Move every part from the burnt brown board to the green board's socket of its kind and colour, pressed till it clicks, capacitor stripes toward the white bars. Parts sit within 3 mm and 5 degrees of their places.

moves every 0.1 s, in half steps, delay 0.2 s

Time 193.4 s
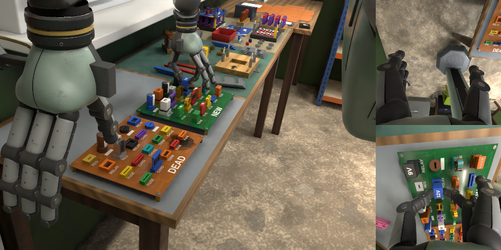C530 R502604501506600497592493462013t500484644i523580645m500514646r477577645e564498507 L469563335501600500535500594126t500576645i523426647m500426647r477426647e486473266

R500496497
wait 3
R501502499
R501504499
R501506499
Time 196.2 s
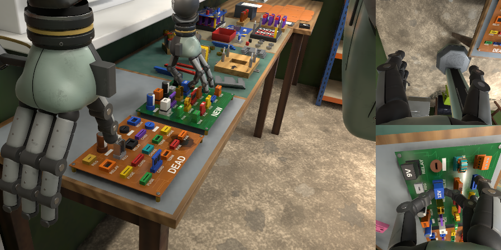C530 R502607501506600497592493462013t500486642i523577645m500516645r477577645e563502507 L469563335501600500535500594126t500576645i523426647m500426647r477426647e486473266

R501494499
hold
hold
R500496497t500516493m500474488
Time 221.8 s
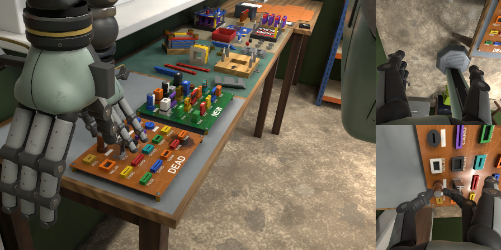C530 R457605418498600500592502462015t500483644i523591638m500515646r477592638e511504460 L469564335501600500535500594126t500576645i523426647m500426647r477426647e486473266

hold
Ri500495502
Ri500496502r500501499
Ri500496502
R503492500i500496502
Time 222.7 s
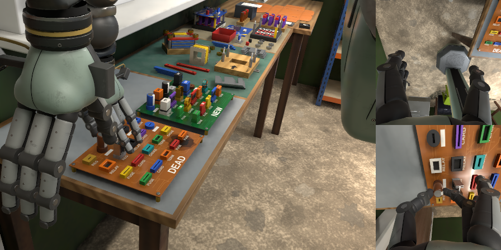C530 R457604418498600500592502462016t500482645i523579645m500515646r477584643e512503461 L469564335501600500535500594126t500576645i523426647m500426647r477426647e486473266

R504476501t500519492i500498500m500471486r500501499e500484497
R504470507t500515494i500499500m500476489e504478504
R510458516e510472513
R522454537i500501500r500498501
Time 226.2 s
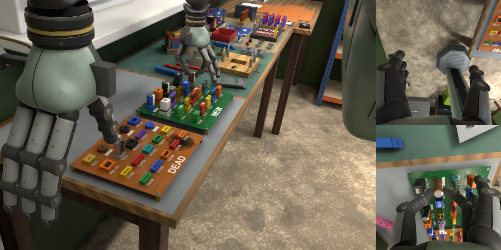C530 R507602512502600499592498462016t500482644i523577645m500516647r477581644e573499509 L469563335501600500535500594126t500576645i523426647m500426647r477426647e486473266

hold
R500500500499500499500
R500502503497500500500
R500506503
R503510500
R501510499500500500500
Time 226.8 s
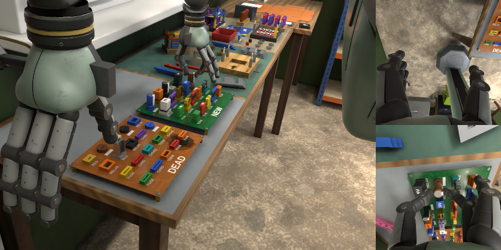C530 R506602513502600497592497462016t500482644i523577645m500516647r477581644e572499509 L469563335501600500535500594126t500576645i523426647m500426647r477426647e486473266

R501512499t500518492i500501500m500470484r500499500
R500516500t500522490m500466481
R500520500t500525488m500462477r500499500
R503526500t500528486m500459474r500498501e490518498
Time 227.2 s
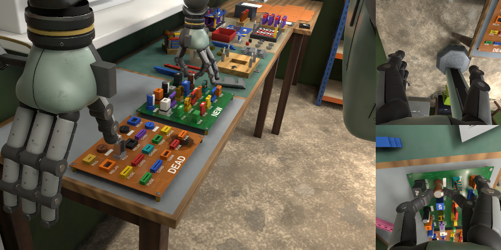C530 R506604513502600497592497462015t500482644i523578645m500515646r477580644e572500509 L469563335501600500535500594126t500576645i523426647m500426647r477426647e486473266

R503526500t500530483m500456469e494522500
R503524500t500531482m500454468
R503524500
R503524500
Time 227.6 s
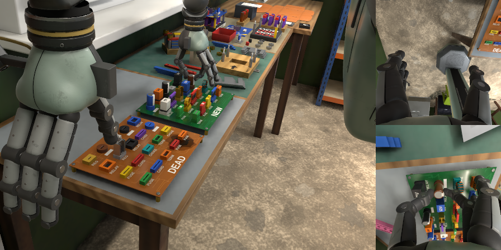C530 R506605513502600497592497462015t500484643i523578645m500516645r477578645e571502509 L469563335501600500535500594126t500576645i523426647m500426647r477426647e486473266

R501522499
R501514499
R501506499
R501502499
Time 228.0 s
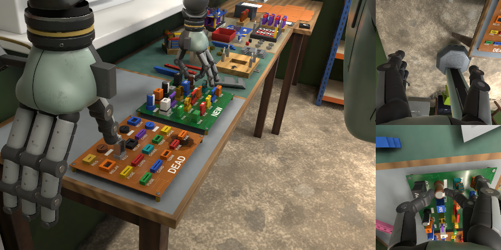C530 R506606513502600497592497462014t500485642i523578645m500517645r477578645e571503509 L469563335501600500535500594126t500576645i523426647m500426647r477426647e485473266

R503498497
hold
hold
R500498497
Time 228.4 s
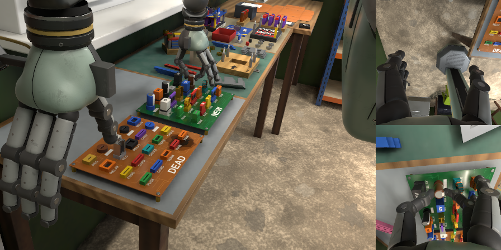C530 R506605513502600497592497462014t500485643i523578645m500517646r477578645e572502509 L469563335501600500535500594126t500576645i523426647m500426647r477426647e486473266

R500496497501500501500
hold
R501494499500500503500
hold
hold
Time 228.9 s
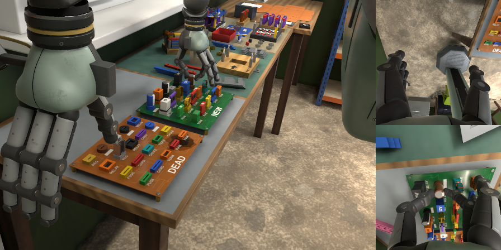C530 R506605513502600497592497462015t500484643i523578645m500516646r477578645e572502509 L469563336501600500535500594126t500576645i523426647m500426647r477426647e486473266

R499498499t500524488m500462478
R499500499t500508497m500486495
Rt500499500m500499500
R501500499m500499500
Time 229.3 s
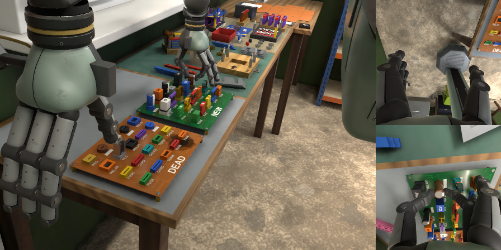C530 R506605513501600497592498462015t500484643i523578645m500517646r477578645e573502509 L469563335501600500535500594126t500576645i523426647m500426647r477426647e486473266

R501500499t500499500m500499500
R501498499m500500499
R501496499t500498500m500501500
R500492497m500501499
R497478489
R492464474
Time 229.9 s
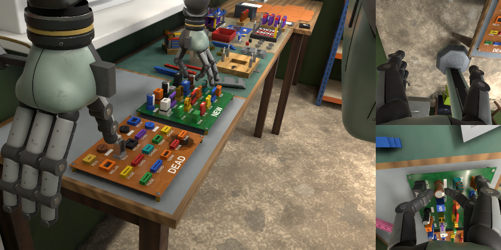C530 R506605513501600497592498462021t500482643i523578645m500520646r477578645e573502509 L469563335501600500535500594126t500576645i523426647m500426647r477426647e486473266

R481468446
R468480419501500499500t500498501i500512493m500501501r500512493
R463490405500500497500t500497501i500517490r500518489
R462496401t500497501i500518488m500501501r500519488
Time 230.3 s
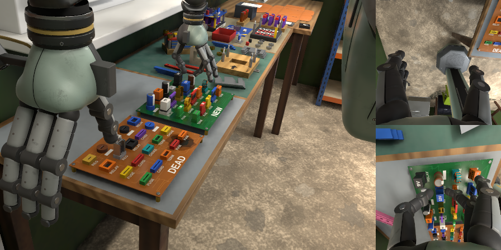C530 R504599507501600497592498462022t500480643i523578645m500520645r477578645e572500509 L469563336501600500535500594126t500576645i523426647m500426647r477426647e486473266

R463498399499500496500i500513491r500514491e432492477
R463498399t500498501i500509493r500508494e427490471
R460498399499500496500r500504497
R460500399i500502498
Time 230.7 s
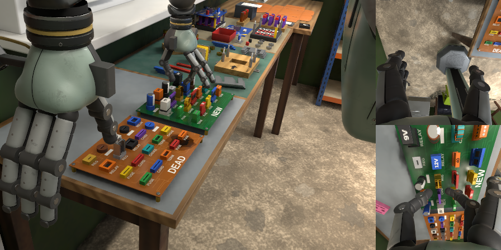C530 R496599486503600497592496462026t500478644i523597634m500522647r477598633e560499505 L469563335501600500535500594126t500576645i523426647m500426647r477426647e486473266

R460498399497500497500
R462498401497500497500r500501499e424488448
R462498401499500496500i500503497e422482440
R462496401499500496500e426494438
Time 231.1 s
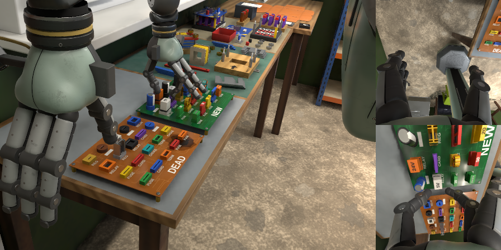C530 R487598464506600496592493462028t500477645i523601631m500522647r477602630e544499498 L469564335501600500535500594126t500576645i523426647m500426647r477426647e486473266

R462498401e430504434
R462500401497500497500
R463500402
R463498402499500499500
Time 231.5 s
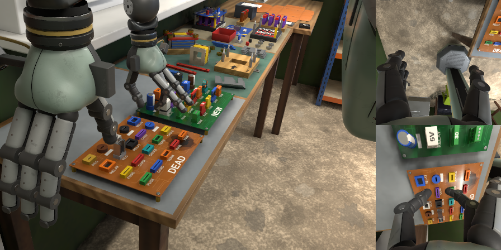C530 R480598445509600496592490462028t500477645i523600631m500522647r477602629e528497484 L469563335501600500535500594126t500576645i523426647m500426647r477426647e486473266

R466502410
R470510418
R479520442
R489528469
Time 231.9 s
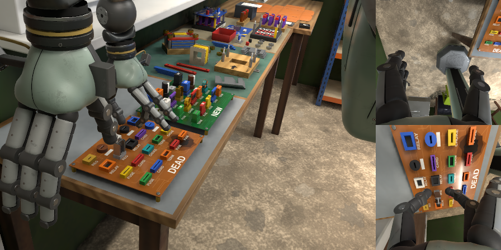C530 R471599422511599495592488462028t500477645i523600631m500522647r477602629e516499469 L469563335501600500535500594126t500576645i523426647m500426647r477426647e486473266

R497528489
R501520499500498500500
R503510503
R501502501
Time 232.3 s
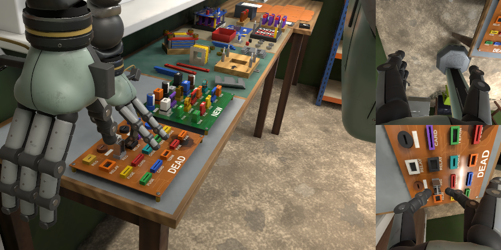C530 R467603413511599495592488462028t500477645i523600631m500522647r477602629e512504461 L469564335501600500535500594126t500576645i523426647m500426647r477426647e486473266

hold
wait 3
R503498503
R504498504
hold
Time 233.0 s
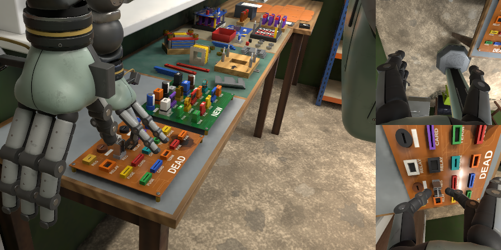C530 R467606413511599495592488462028t500477645i523600631m500522647r477602629e511505460 L469564335501600500535500594126t500576645i523426647m500426647r477426647e486473266

hold
hold
R501502501t500504500i500502498m500496500
R501504501500502500500t500506500m500495500
Rm500495500
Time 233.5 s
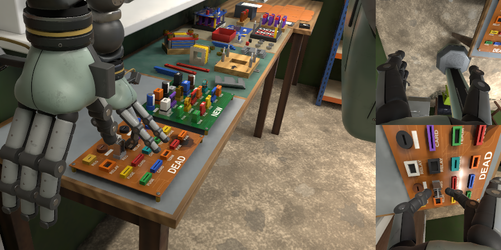C530 R467606413511599495592488462028t500477645i523600631m500522647r477602629e512505461 L469564335501600500535500594126t500576645i523426647m500426647r477426647e486473266

Rt500506500m500495500
R503498500t500505500i500503497m500495500
Rt500506500m500495500
Rt500501500m500499500
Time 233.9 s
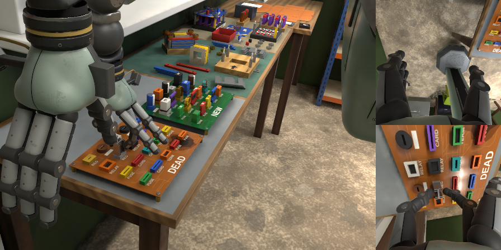C530 R467606413511599495591488461017t500482645i523599632m500516647r477602629e511505461 L469564335501600500535500594126t500576645i523426647m500426647r477426647e486473266

Rt500513494i500502498m500482491r500498502
Rt500524487i500499501m500465479r500495504
Rt500532480i500496503m500456468r500494505
Rt500531481i500495504m500457469r500494505
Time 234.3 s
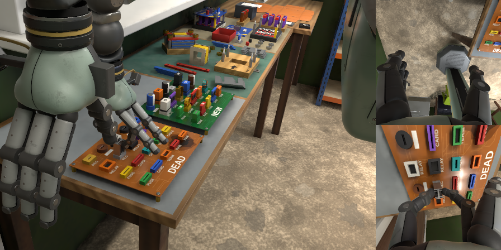C530 R467606413511599495591488462011t500485645i523598633m500513646r477602630e511505461 L469564335501600500535500594126t500576645i523426647m500426647r477426647e486473266

Ri500494504r500494505
Ri500494504r500494505
R503492500t500530482i500495503r500494504
R503486500i500494504
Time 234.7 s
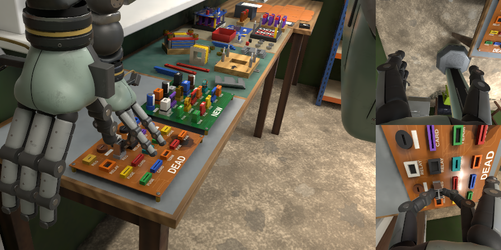C530 R467607413511599495591488462009t500486644i523592638m500513646r477594636e511505461 L469564335501600500535500594126t500576645i523426647m500426647r477426647e486473266

R503480500i500494504r500497502
R504476501i500495503r500495503
R504476501
R503472503e501478499
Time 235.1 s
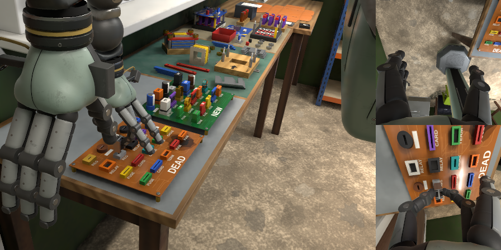C530 R467604413511599495592488462009t500486644i523586641m500513646r477589640e512504461 L469563335501600500535500594126t500576645i523426647m500426647r477426647e486473266

R503462511e506458503
R507452524i500499500r500498501e513452513
R515452553e525458534
R524460582499500499500i500498501r500498501e539468557
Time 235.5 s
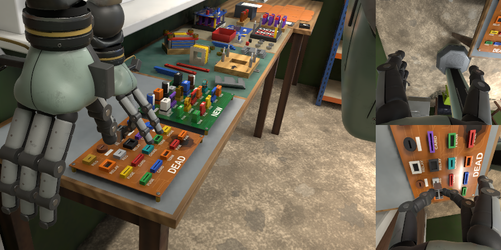C530 R468597415511599495592488462009t500486644i523583643m500513646r477585642e513498462 L469564335501600500535500594126t500576645i523426647m500426647r477426647e486473266

R530476599i500497501r500498501e546482567
R530492605e545488560
R531498606
R530498605i500498501r500498501
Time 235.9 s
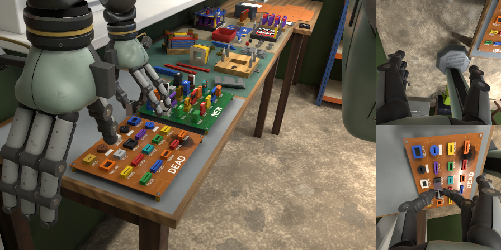C530 R472590433512599494591487462009t500486644i523580644m500513646r477583643e520491473 L469563335501600500535500594126t500576645i523426647m500426647r477426647e486473266

R531498606
R531500606500500497500
R530500605
R530498605
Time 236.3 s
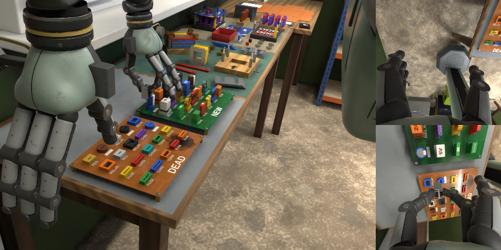C530 R478590453512599494591487462009t500486644i523578645m500513646r477581644e532490485 L469564335501600500535499594126t500576645i523426647m500426647r477426647e486473266

R530498605
R531500604e534496523
R530500605e528504520
R528502604500500500500
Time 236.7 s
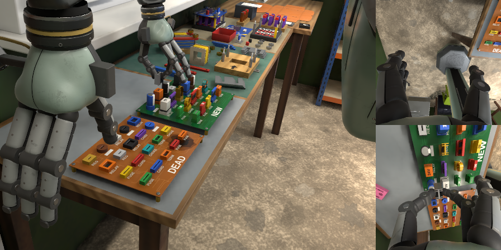C530 R483590475513599494591486462009t500486644i523578645m500513646r477581644e541490494 L469563335501600500535500594126t500576645i523426647m500426647r477426647e486473266

R529520595
R526536581501500499500
R518546555
R510548530
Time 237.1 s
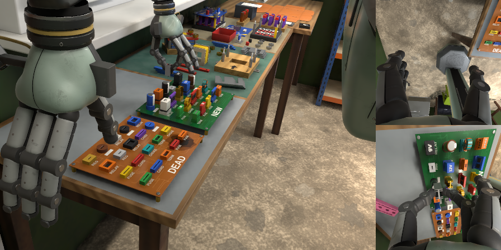C530 R489592498513599493591485462009t500486644i523578645m500513646r477581644e548491498 L469563335501600500535500594126t500576645i523426647m500426647r477426647e486473266

R504538510
R503526500
R503510497
R501502499
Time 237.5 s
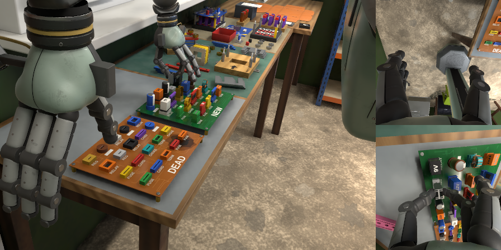C530 R491603506514599494591485462009t500486644i523578645m500513646r477581644e547497499 L469563335501600500535500594126t500576645i523426647m500426647r477426647e486473266

hold
R501498499
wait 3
R501498496
hold
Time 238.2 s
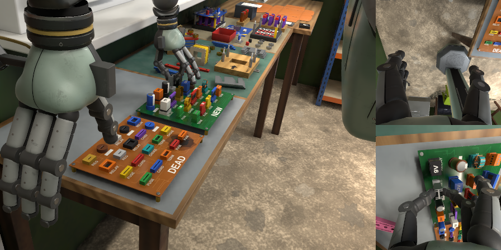C530 R491604506514599494591485462009t500486644i523578645m500513646r477581644e547498499 L469563335501600500535500594126t500576645i523426647m500426647r477426647e486473266

hold
hold
R501498501499502499500
R501500501500502497500
R500506500500502497500
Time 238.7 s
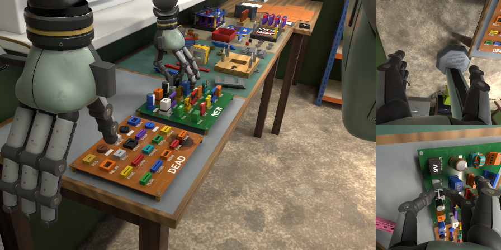C530 R491604505514599494591485462009t500486644i523578645m500513646r477581644e547498499 L469563335501600500535500594126t500576645i523426647m500426647r477426647e486473266

R501510499
R503510500
R503510500
R501510499e497518500
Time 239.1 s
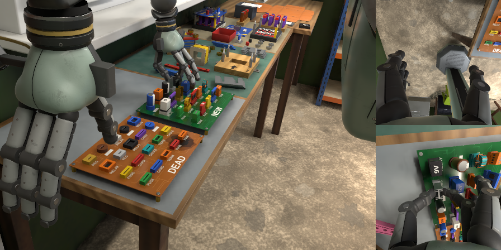C530 R491605506515599493590483460009t500486644i523578645m500513646r477581644e545499498 L469563335501600500535500594126t500576645i523426647m500426647r477426647e486473266

R501512499e497522500
R500518500
R500522500
R501522499
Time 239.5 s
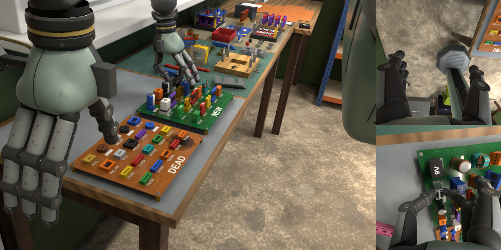C530 R491607506515599494590484460009t500487643i523578645m500514646r477581644e546501498 L469563335501600500535500594126t500576645i523426647m500426647r477426647e486473266

R501522499
hold
R501520499
R503512497
R503506497
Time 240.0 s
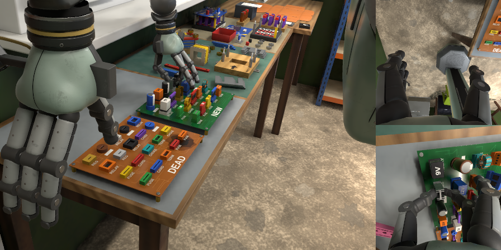C530 R491608506515599494590484460009t500489642i523578645m500515645r477581644e545502498 L469563335501600500535500594126t500576645i523426647m500426647r477426647e486473266

R503502497
R503498497
hold
hold
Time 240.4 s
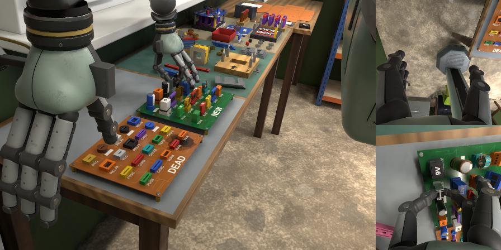C530 R491607506515599494590483460009t500488642i523578645m500515646r477581644e545502498 L469564335501600500535500594126t500576645i523426647m500426647r477426647e486473266

R501496499501500504500
R501494499503500506500
hold
R500492500
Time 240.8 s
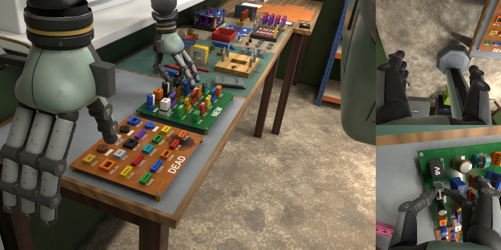C530 R491607506514599494590484460009t500488643i523578645m500515646r477581644e546502499 L469563335501600500535500594126t500576645i523426647m500426647r477426647e486473266

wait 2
R500496500t500522488m500464479
R500498500t500508497m500486495
Rt500499500m500500501
Rm500500499
Rt500499499m500500499
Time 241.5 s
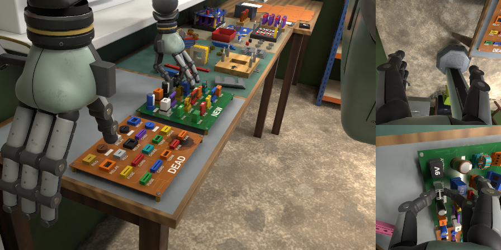C530 R491607506513599495591486460009t500488643i523578645m500515646r477581644e547501499 L469563335501600500535500594126t500576645i523426647m500426647r477426647e486473266

hold
R503496500t500497500m500501500
R503490500
R501482499m500501499
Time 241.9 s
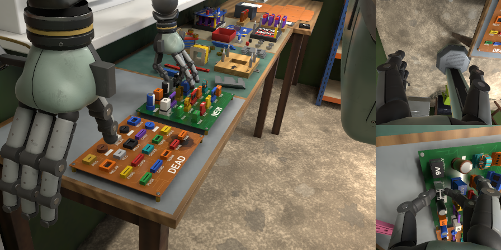C530 R491607506513599495591486460015t500486643i523578645m500518646r477581644e547501499 L469563335501600500535500594126t500576645i523426647m500426647r477426647e486473266

R503476497
R503474497
R501476499t500498501i500510495m500500501r500509495
R501484499t500496501i500514492m500501501r500513492
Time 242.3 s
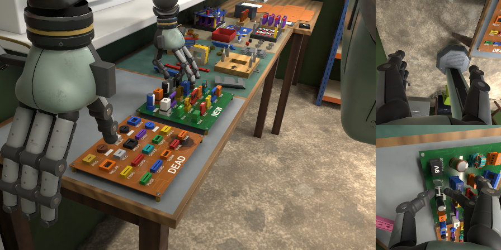C530 R491603506513599495591486460018t500483643i523578645m500519646r477581644e548500500 L469563335501600500535500594126t500576645i523426647m500426647r477426647e486473266

Rt500496501i500514492r500513492
Ri500513491r500511492
Rt500498501i500512491r500509493
Rr500504496
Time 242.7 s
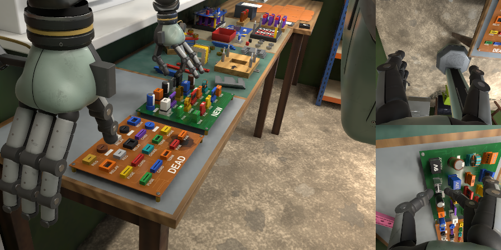C530 R491601506513599495591486460022t500480644i523592638m500519646r477594636e549498500 L469563335501600500535500594126t500576645i523426647m500426647r477426647e486473266

Ri500505496r500504497
R501488499t500496500m500504500r500504497
R501470499t500493500i500501499m500508500
R501454499t500490500m500510500
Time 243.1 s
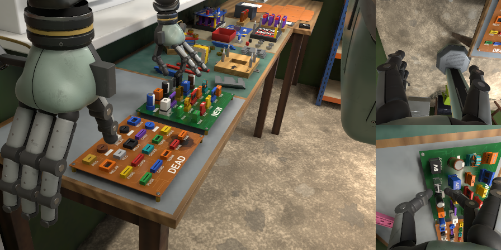C530 R491601506513599495591486460023t500479645i523602630m500520646r477600631e549498500 L469563335501600500535500594126t500576645i523426647m500426647r477426647e486473266

R501446499t500488500m500511500r500501499
R501444499t500488500m500511500
R501444499t500487500m500512500
R506446497t500487500m500512500
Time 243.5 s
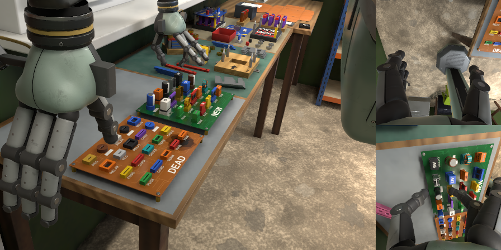C530 R491591506513599495591486460045t500468645i523602630m500531647r477601631e550494500 L469563335501600500535500594126t500576645i523426647m500426647r477426647e486473266

R510448490t500487500m500512500e510468496
R517452483500500503500t500488500m500512500e523462500
R527458476501498504500t500488500m500512500e537466506
R536470471501498507500t500488500m500511500e551480515
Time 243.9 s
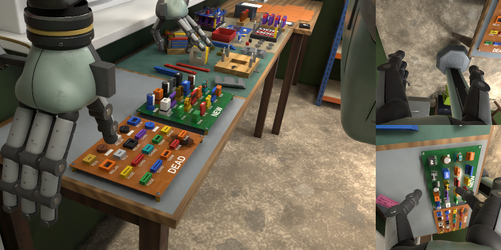C530 R492580505512599495591487460074t500454645i523602629m500545647r477601631e553488500 L469563335501600500535500594126t500576645i523426647m500426647r477426647e486473266

R541482468504498510500
R543490467506498511500
R543496464506498511500
R539498465503498509500
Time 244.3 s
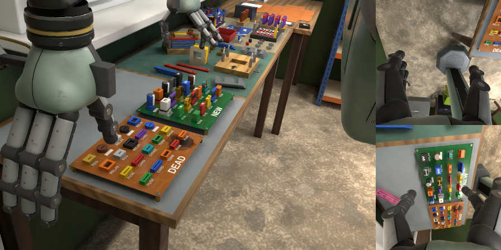C530 R499575500507600497592492461096t500443645i523602629m500557647r477601631e565483503 L469563335501600500535500594126t500576645i523426647m500426647r477426647e486473266

R533498471500500506500
R524500482500500503500
hold
R503498497
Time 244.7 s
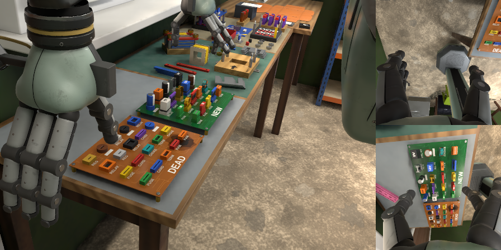C530 R507574493500600500592500462099t500441645i523602629m500558647r477601631e576486507 L469563335501600500535500594126t500576645i523426647m500426647r477426647e486473266

hold
hold
hold
hold
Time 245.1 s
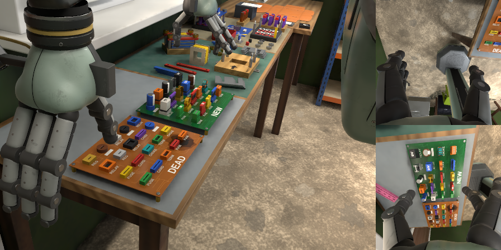C530 R508574492500600500593500462099t500441645i523602629m500558647r477601631e578486507 L469563335501600500535500594126t500576645i523426647m500426647r477426647e486473266

hold
hold
hold
hold
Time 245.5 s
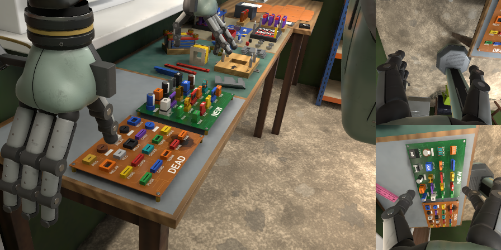C530 R508574492500600500593500462099t500441645i523602629m500558647r477601631e578486507 L469563335501600500535500594126t500576645i523426647m500426647r477426647e486473266

hold
hold
